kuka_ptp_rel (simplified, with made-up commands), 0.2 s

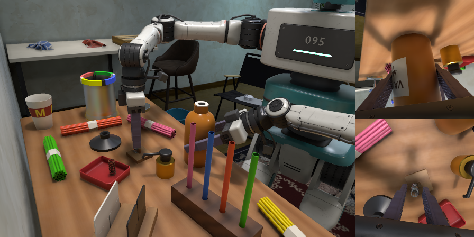R joints 90 56 -97 91 -90 84 -112, 496 -335 53, 0 0 -100, 55 84 0, 36. L joints 74 15 -103 112 -159 37 -121, 384 -196 65, 30 -79 -53, 93 36 0, 86. Torso joints 321. Base. Camera 922 221 463, -67 -61 -43, -69 73 3

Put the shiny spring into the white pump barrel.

R: PTP_REL {A1 -0.08, A2 -0.04, A3 -0.02, A4 -0.13, A5 -0.02, A6 -0.07, A7 -0.09}
R: GRIP(12.7)
L: GRIP(76.3)
